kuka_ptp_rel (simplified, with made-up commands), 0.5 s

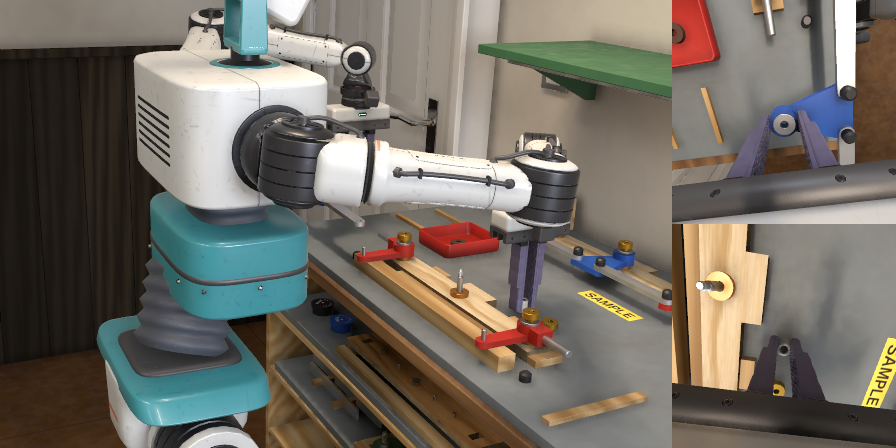R joints 84 24 -90 80 85 -86 -34, 523 -113 37, 0 0 -100, 100 1 0, 17. L joints 120 64 -121 105 101 -83 -53, 437 352 124, 0 0 -100, -100 -1 0, 39. Torso joints 375. Base. Camera -373 -1205 623, 42 85 -32, 90 -43 3

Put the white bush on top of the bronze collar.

R: PTP_REL {A1 6.43, A2 0.06, A3 3.45, A4 2.47, A5 4.90, A6 -7.01, A7 2.25}
R: GRIP(12.6)
L: PTP_REL {A1 -0.12, A2 -0.05, A3 -0.62, A4 0.09, A5 -0.21, A6 0.72, A7 0.02}
L: GRIP(28.6)
SET_torso({t1 4.2})
